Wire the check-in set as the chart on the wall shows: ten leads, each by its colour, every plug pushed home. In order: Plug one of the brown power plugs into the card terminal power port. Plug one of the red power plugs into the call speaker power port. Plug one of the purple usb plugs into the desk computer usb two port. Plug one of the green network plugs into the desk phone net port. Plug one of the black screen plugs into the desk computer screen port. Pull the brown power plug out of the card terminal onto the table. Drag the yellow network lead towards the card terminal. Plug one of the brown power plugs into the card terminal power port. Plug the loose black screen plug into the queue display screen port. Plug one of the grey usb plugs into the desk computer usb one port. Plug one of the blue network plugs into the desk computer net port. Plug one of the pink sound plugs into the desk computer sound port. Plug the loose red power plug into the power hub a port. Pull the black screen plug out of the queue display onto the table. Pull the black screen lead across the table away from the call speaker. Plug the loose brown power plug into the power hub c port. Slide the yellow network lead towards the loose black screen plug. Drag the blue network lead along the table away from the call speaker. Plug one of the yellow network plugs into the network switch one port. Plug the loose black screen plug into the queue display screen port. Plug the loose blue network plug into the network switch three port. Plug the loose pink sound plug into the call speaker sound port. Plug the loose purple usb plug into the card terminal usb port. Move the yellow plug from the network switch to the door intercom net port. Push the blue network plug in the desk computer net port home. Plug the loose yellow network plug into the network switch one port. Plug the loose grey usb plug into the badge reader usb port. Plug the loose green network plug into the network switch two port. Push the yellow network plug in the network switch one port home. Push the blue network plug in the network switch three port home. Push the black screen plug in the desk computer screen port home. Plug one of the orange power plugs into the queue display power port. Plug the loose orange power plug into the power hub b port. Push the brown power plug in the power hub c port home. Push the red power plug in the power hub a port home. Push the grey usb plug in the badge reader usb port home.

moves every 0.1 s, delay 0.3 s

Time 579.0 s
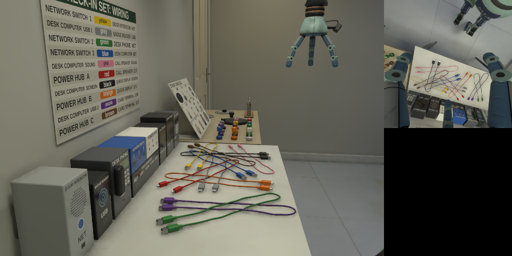C513 R601505520500600501467501406142t500418647i571541647m429541647e671422472

hold
B501502501
B505506502
B511511505
B516516507
B520521509
B525527511
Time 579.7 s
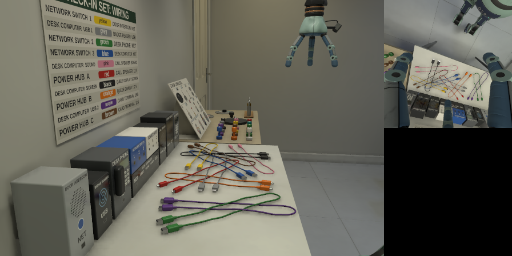C513 R597505517499600501468500405142t500418647i571541647m429541647e669422470

B528530513
B530533514
B532534515
B533536516
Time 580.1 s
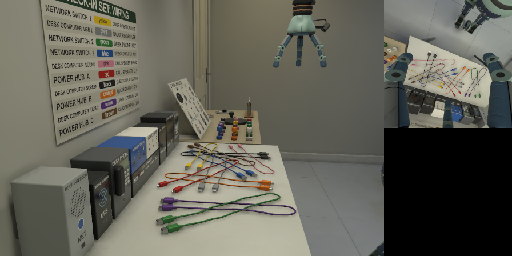C513 R583505508499600501471500404142t500418647i571541647m429541647e655422463

B533536516
B533535515
B531533514
B529531513
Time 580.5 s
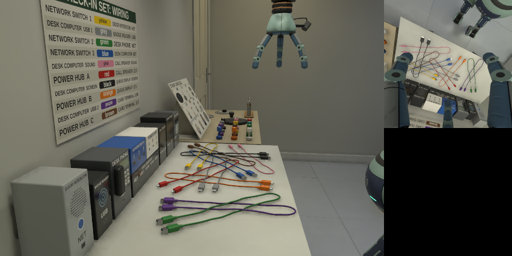C513 R563505493499600501476501403142t500418647i571541647m429541647e637422452

B526529512
B523525511
B519520509
B514515507
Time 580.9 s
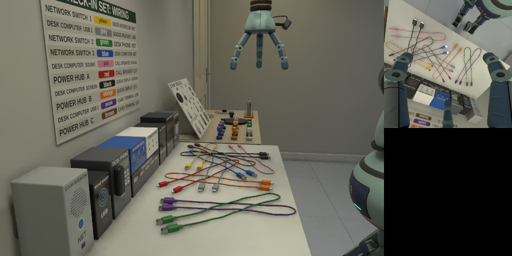C513 R543505478500600501480501402142t500418647i571541647m429541647e621422441

B509509504
hold
hold
hold
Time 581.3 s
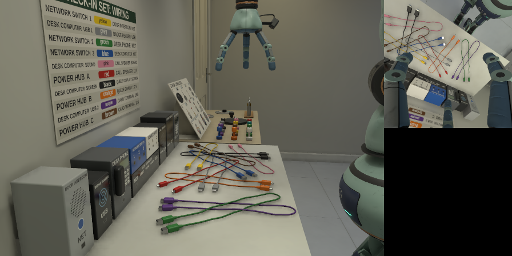C513 R536505472500600501482501402142t500418647i571541647m429541647e613422436

hold
hold
hold
hold
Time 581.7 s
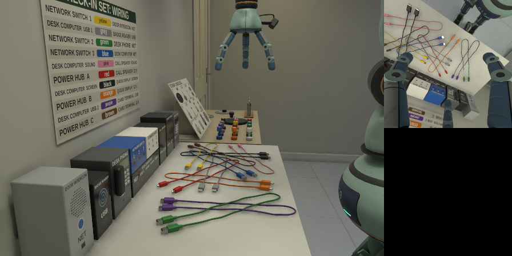C513 R537505473499600501482500402142t500418647i571541647m429541647e613422436

hold
R500503500
R500510500e500509500
R501516500e500518500
R502520500e500523499
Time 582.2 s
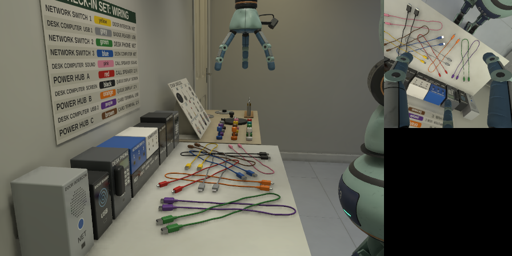C513 R537505473499600501482501402142t500418647i571541647m429541647e613422436

R501522500500500500500e499522500
R499523500e499521500
R498523500e500521500
R500520500e500520500
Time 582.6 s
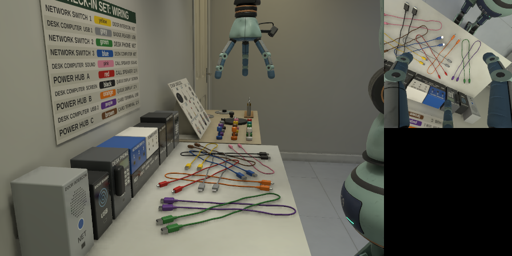C513 R537513473500600501482500402142t500418647i571541647m429541647e613430436

R500520500e500520499
R500520500e500520499
R499520500e500520499
R499520500e500520499
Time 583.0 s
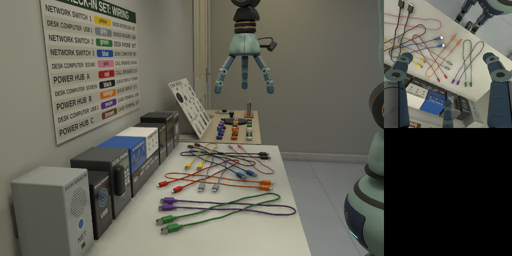C513 R537524473500600500482500402142t500418647i571541647m429541647e612439436

R500521500e500520499
R500522500e500520499
R500520500e500520499
R500520500e500520499
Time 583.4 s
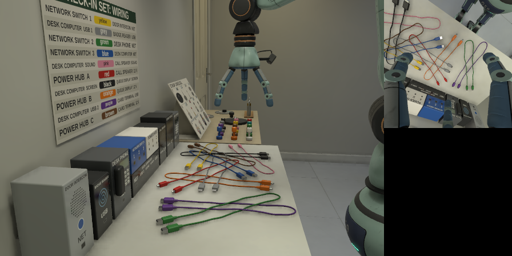C513 R536532473500600500482500402142t500418647i571541647m429541647e612448436

R500520500e500521499
R500516500e501521498
R500510500e502517497
hold
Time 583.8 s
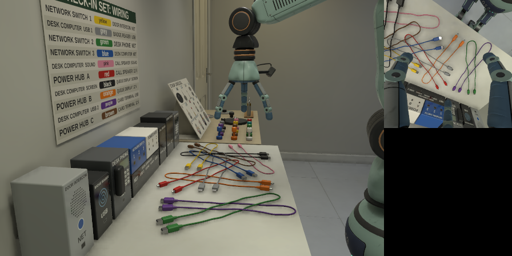C513 R536541473500600501482500402142t500418647i571541647m429541647e612457435

hold
hold
R500501500500500500500
R500501500
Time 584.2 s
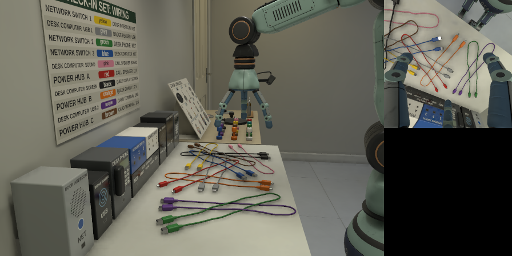C513 R537544473500600501482501402142t500418647i571541647m429541647e612462434

R500501502t500505500i495497500m505497500
R497504511501500501500t500512500i490494500m510494500
R494508522503499503500t500511500i490494500m510494500
R492511533507496506500t500509499i491495499m509495499
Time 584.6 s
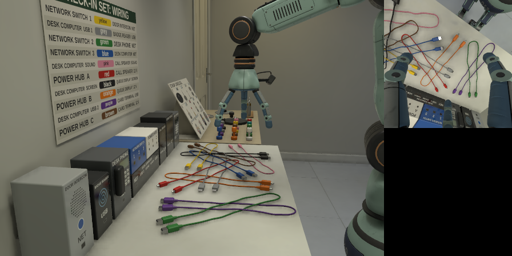C513 R537545473500600501482501402142t500420647i569540647m431540647e612462435

R491513540511494508500t500506500i491495500m509495500
R489515547514492509500t500505500i490495500m510495500
R488516553515490509500t500506500i490494500m510494500
R487517557517489508500t500507500i490494500m510494500
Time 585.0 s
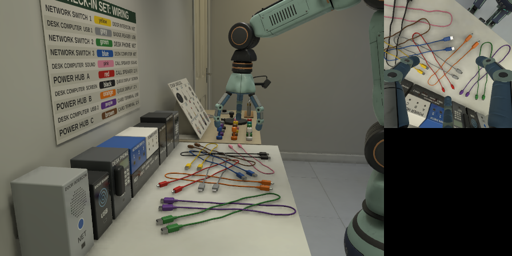C513 R533549487492599510487508401115t500433647i556532647m444532647e609462436

R487518558518489507500t500508500i490494500m510494500
R487518557519488506500t500508500i490494500m510494500
R486518557519487504500t500508500i490494500m510494500
R486519557519487503500t500509500i490494500m510494500
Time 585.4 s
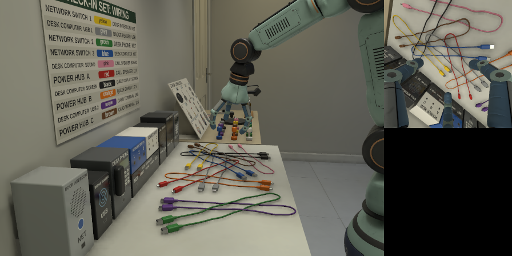C513 R527556511478593529500530405091t500441647i544525647m456525647e602464441

R486520556520487503500t500509500i489494500m511494500
R486521555520487502500t500511500i489494500m511494500
R487521554520487501500t500512500i489494500m511494500
R487521550519487500500t500512500i489494500m511494500
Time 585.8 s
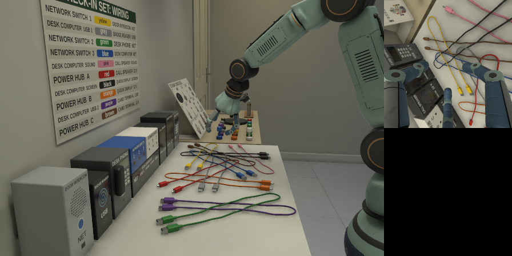C513 R520565539465580550518557420062t500454647i530517647m470517647e592468451

R489520543517488500500t500512500i495497500m505497500
R491519537515490500500t500513500i496497500m504497500
R492517530513491500500m501499500
R493517522509494500500t500503498i493496497m507496497
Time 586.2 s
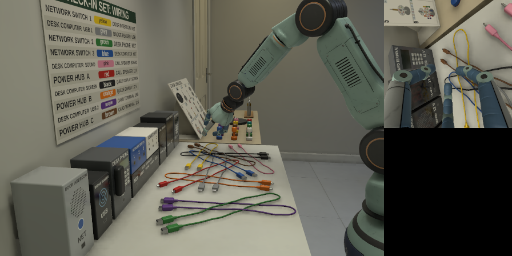C513 R515573558456567560530573439037t500467647i520512647m480512647e582476465

R494515515505497500500t500504500i499500500m501499500
R497509507t500505499i495497498m506497498
R499503502t500509497i490495495m510495495
Rt500501501i502501501m498501501
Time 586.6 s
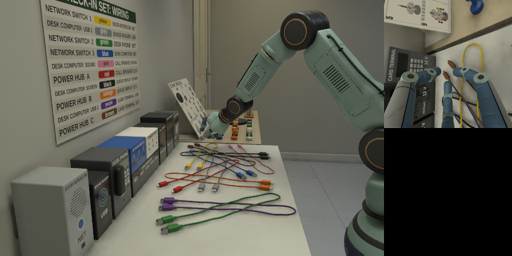C513 R511580568451559564536580452025t500476646i516509646m484509646e577484474

hold
R499501501t500497502i507504503m493504503
R495507505501500500500
R491513509
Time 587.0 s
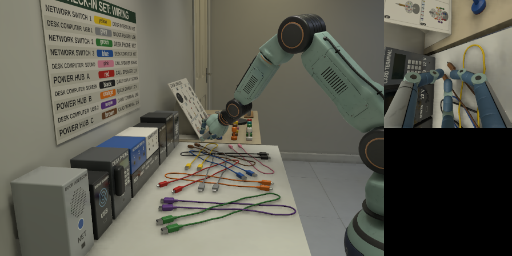C513 R511580569451559564535581453020t500480646i515509646m485508646e577484475

R490516511
R491514511
R492511509
R494509507
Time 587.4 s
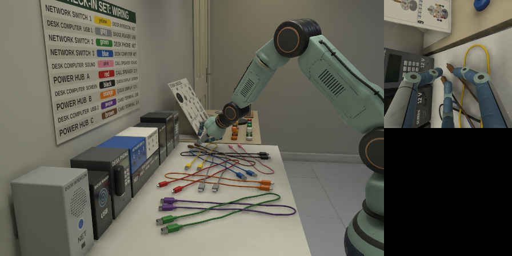C513 R508585572451559565536581453025t500479647i518510647m482510647e574489479

R496506506
R497503504t500505500i496497500m504498500
R499503502
R500504501t500505500i496498500m504497500
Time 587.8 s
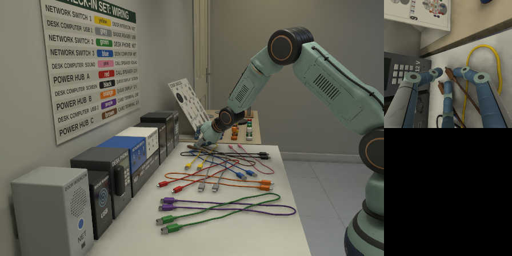C513 R505589576451559565535581453025t500479647i518510647m482510647e571493482

R500505500t500505500i495498500m504497500
R499506500t500505500i495499500m504498500
R499506500t500505500i499502500m501501500
R500506500t500505500m500503500
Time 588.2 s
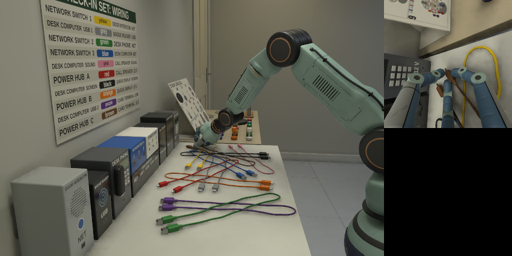C513 R505590576451558565535581454014t500486647i514506647m486506647e571494483

R500507501t500505500
Rt500505498i492500498m507500498
R500507500t500509494i486496494m514496494
Rt500508495i488497495m512497495
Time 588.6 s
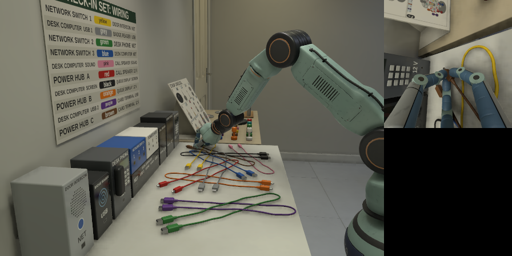C513 R505591576451558565535582454009t500490648i513504646m487504646e571494483

Rt500509495i487497495m512497495
Rt500510495i486497494m513497494
Rt500511494i485497493m514496493
Rt500512494i484496492m515496492
R499505500t500513493i483496491m516495491
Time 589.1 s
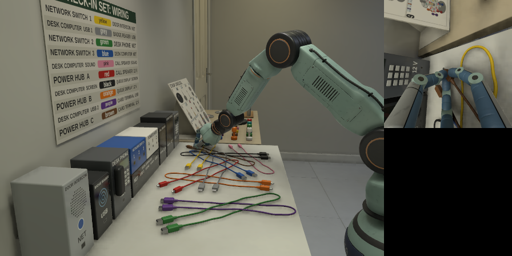C513 R505591576451558565535582454007t500490647i512502646m488502646e571495483

R500501500i482495491m517494491
R500495500
R501489501
R502485501500499500500
R502487502500497501500
R502490503500495501500
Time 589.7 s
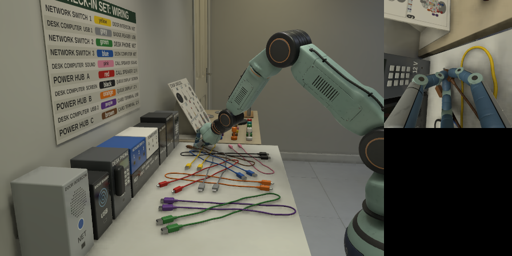C513 R505588576451558565535581454005t500494645i512503647m488504646e571493482

R502492503500493500500
R502492504501491501500
R503492505501488501500
R502494506501485501500
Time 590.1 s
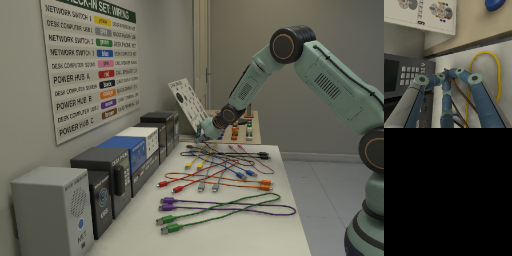C513 R506584577447558562537582456004t500495644i512504647m488504646e574491482

R500496508501480502500
R498499510501476502500
R494503510500475502500
R490507510501475502500
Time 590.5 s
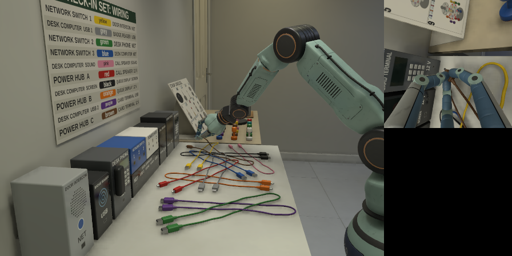C513 R506581580433556549545583468004t500495644i511504647m488504646e578492488

R485509509501479502500
R482508507501483502500
R481506505501490501500
R482504504
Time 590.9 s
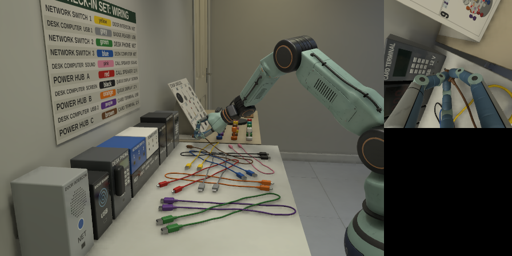C513 R503583583420554526552584484004t500495644i511504647m488504646e580503500

R489502502
hold
hold
hold
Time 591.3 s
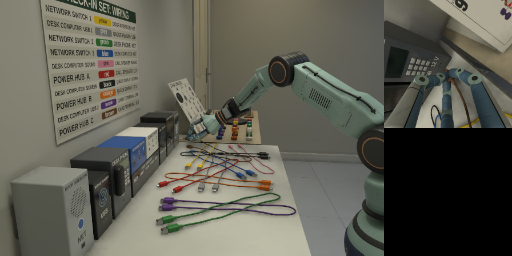C513 R495585584417554516553584491004t500495644i511504647m488504646e578511504

R498498502500499501500
R496497503
R495498503500499501500
R494499502
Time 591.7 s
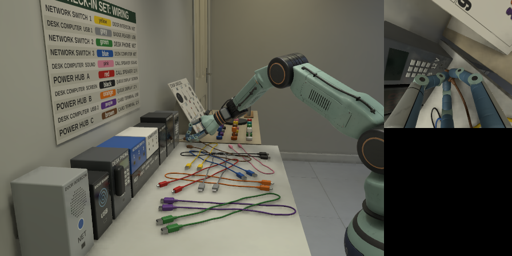C513 R495585584417553516552585491004t500495644i511504647m488504646e578511504

R494501501500499501500
R495502500
R496503499
R497502498
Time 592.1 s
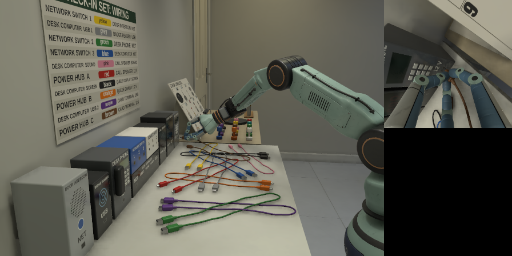C513 R492584586416552515551585491004t500495644i511504647m488504646e577514505

R497501499
hold
R497501500t500506497i482493489m519494490
R497500501
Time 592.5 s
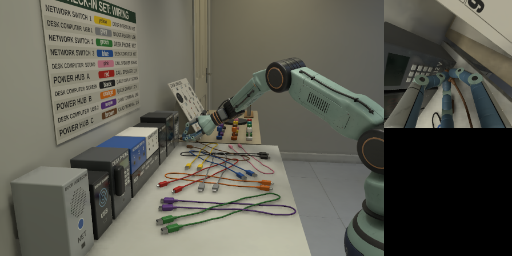C513 R491585585416552514551586492003t500496644i511503647m488503646e576515505

R498500501m519494489
Rm519495490
hold
hold
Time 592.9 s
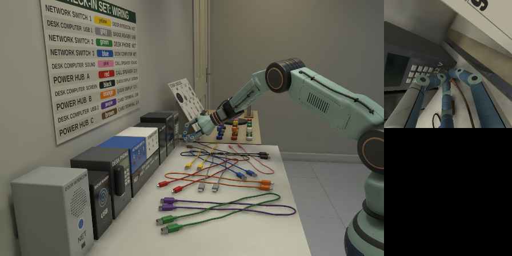C513 R490585585416552514551586492002t500497643i511503647m488503646e576515505

hold
R497501500
R496501501
R496501501
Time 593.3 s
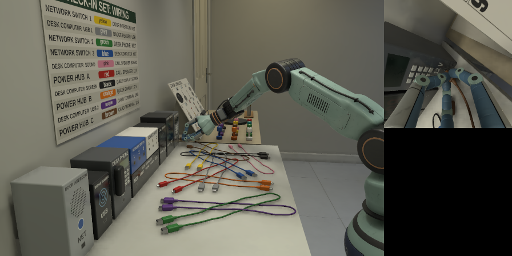C513 R490585585416552514551586492002t500497643i511503647m488503646e576515505

R495501501
R494501501t500504498m520495489
hold
R495502500
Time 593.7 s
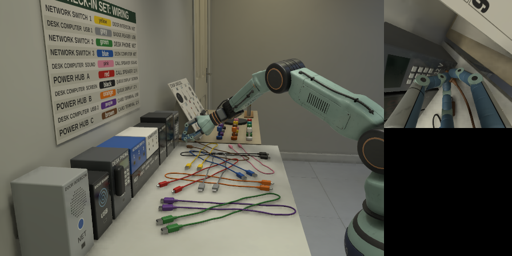C513 R490585585416552514551586492002t500498643i511504647m488504646e576516505

hold
hold
Ri481494489
R494502501t500509495i474489482m526490483
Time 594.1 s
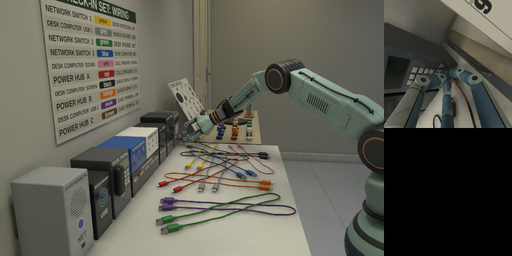C513 R489585585416552514551586492002t500498643i512504647m489504646e576516505

R492501501t500510493i471488479m529489480
R491502501
R491502501i471488479
R491502501t500508495i472488480
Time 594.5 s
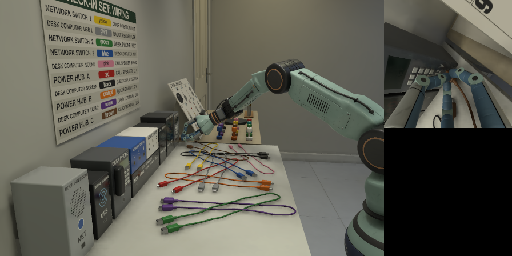C513 R489585586416552514551586492001t500499643i511504646m489505646e576516506

R490502501t500511493i473487481m526487482
hold
hold
R497503501
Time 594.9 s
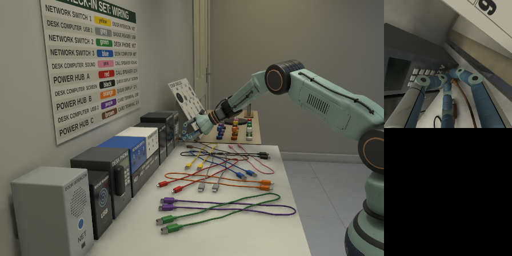C513 R488585586416552514551585492000t500499642i511504646m489504646e575517506

R500503500
hold
hold
R500500500
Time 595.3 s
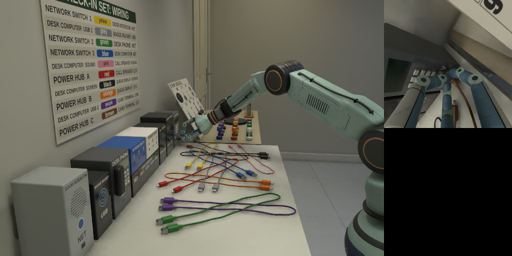C513 R488585586416552514551586492000t500500642i511503646m488504646e575516505

hold
hold
hold
hold
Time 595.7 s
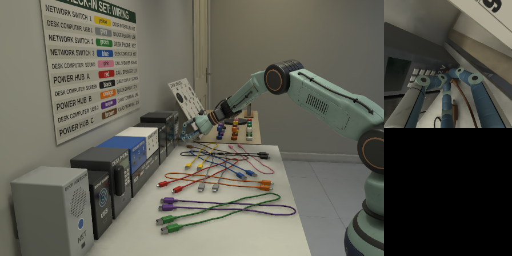C513 R488585585416552514551586492000t500500642i511503646m488504646e575516505

R500501501t500506496i484493491m516493491
R500502501t500501499i498499499m502499499
Rt500498500i502501500m499501500
Rt500497500i503502500m497502500
Rt500488502i507505500m493505500
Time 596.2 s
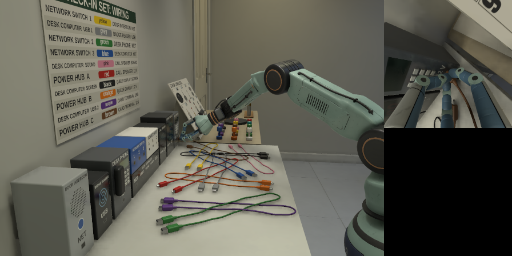C513 R488585585416552514551586492002t500499642i512503646m487503646e575516505

Rt500482503i508507500m492508500
Rt500483503i504505500m495506500
Rt500492502m500503500
Rt500496502
